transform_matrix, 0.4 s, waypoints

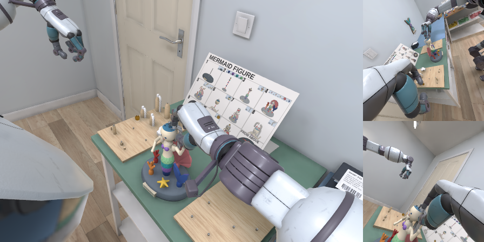R 561 157 235, 20 66 -73, 20 70 69, 8, tips 21 38 153, 23 79 155, 9 54 92. L 482 644 273, 1 0 -100, -49 87 0, 14, tips 24 -34 133, 26 -83 135, 9 -54 92. Camera 238 -167 609, 57 56 -60, 74 -67 8
right matrix: -0.958 0.200 0.204 0.561 0.286 0.699 0.656 0.157 -0.011 0.687 -0.727 0.235; gripper: 0.008; thumb: 0.021 0.038 0.153; index: 0.023 0.079 0.155; middle: 0.009 0.054 0.092
left matrix: -0.874 -0.487 0.005 0.482 -0.487 0.874 -0.002 0.644 -0.004 -0.004 -1.000 0.273; gripper: 0.014; thumb: 0.024 -0.034 0.133; index: 0.026 -0.083 0.135; middle: 0.009 -0.054 0.092

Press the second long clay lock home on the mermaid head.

right matrix: -0.956 0.216 0.200 0.561 0.294 0.711 0.638 0.158 -0.005 0.669 -0.743 0.231; gripper: 0.000; index: 0.024 0.069 0.153
left matrix: -0.876 -0.482 0.019 0.482 -0.482 0.876 0.003 0.644 -0.018 -0.006 -1.000 0.273; thumb: 0.024 -0.035 0.133; index: 0.026 -0.082 0.135
